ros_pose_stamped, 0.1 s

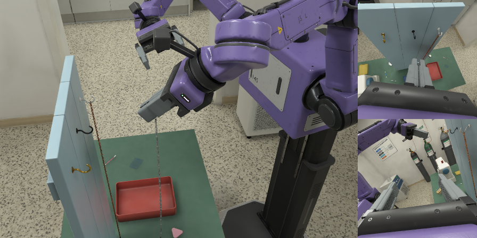R 454 -27 603, 10 99 -7, 93 -12 -35, 94. L 587 269 671, 59 -41 -69, -57 -82 0, 5. Base. Camera 714 742 1056, -28 -72 -64, -93 37 -1
right_pose: {position: {x: 0.4543, y: -0.0270, z: 0.6033}, orientation: {x: -0.620, y: -0.388, z: -0.417, w: 0.540}}
right_gripper: {position: 0.0940}
left_pose: {position: {x: 0.5872, y: 0.2687, z: 0.6710}, orientation: {x: 0.878, y: -0.274, z: 0.373, w: 0.118}}
left_gripper: {position: 0.0053}
base: {forward: 0.0000, left: 0.0000, turn_left: 0.000}

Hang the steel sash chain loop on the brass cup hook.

right_pose: {position: {x: 0.4527, y: -0.0275, z: 0.6040}, orientation: {x: -0.620, y: -0.388, z: -0.418, w: 0.539}}
left_pose: {position: {x: 0.5856, y: 0.2682, z: 0.6720}, orientation: {x: 0.878, y: -0.274, z: 0.374, w: 0.118}}
left_gripper: {position: 0.0001}
base: {forward: 0.0359, left: 0.0014, turn_left: 0.086}
